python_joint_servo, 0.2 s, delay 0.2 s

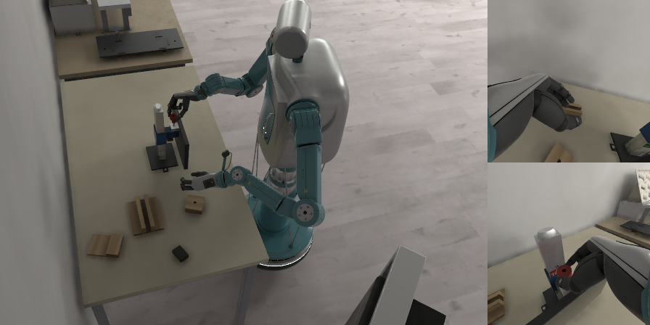R joints 21 12 -34 122 -10 -82 92, 503 -78 240, 43 55 -72, 77 -64 -3, 14, tips 17 26 124, 15 65 125, 6 45 62. L joints -2 62 -25 131 -3 -41 128, 448 236 222, 48 -67 -57, -81 -58 0, 30, tips 16 -24 124, 21 -70 125, 4 -69 125. Torso joints 351. Base. Camera 465 1312 1596, -13 -63 -76, -99 10 9
right.servo_j([0.363, 0.213, -0.592, 2.133, -0.169, -1.437, 1.611])
right.gripper.move(0.014)
right.move_thumb(0.017, 0.026, 0.124)
right.move_index(0.015, 0.065, 0.125)
right.move_middle(0.006, 0.045, 0.062)
left.servo_j([-0.030, 1.077, -0.434, 2.290, -0.053, -0.722, 2.230])
left.gripper.move(0.030)
left.move_thumb(0.016, -0.024, 0.124)
left.move_index(0.021, -0.070, 0.125)
left.move_middle(0.004, -0.069, 0.125)
torso.move(0.351)
base.move(0.000, 0.000, 0.000)

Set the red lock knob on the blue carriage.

right.servo_j([0.344, 0.222, -0.611, 2.134, -0.217, -1.398, 1.620])
right.gripper.move(0.000)
right.move_thumb(0.018, 0.047, 0.118)
right.move_index(0.019, 0.044, 0.118)
left.move_index(0.022, -0.069, 0.125)
left.move_middle(0.005, -0.070, 0.125)
